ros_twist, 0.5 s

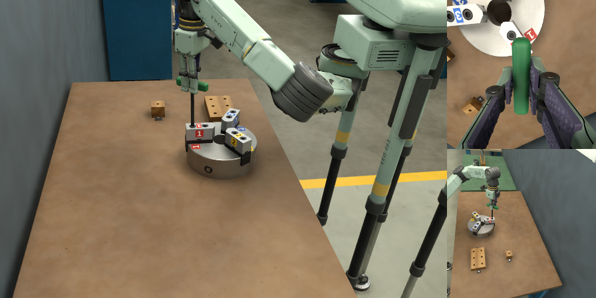R 633 -2 1062, -1 1 -100, 58 81 0, 17. Base. Camera 745 1013 1544, -16 -82 -55, -99 16 5

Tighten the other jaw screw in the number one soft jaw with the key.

twist: {linear: {x: 0.002, y: 0.004, z: 0.008}, angular: {x: -0.01, y: 0.00, z: 1.73}}
gripper: {position: 0.000}
cmd_vel: {linear: {x: 0.000, y: 0.000}, angular: {z: 0.000}}
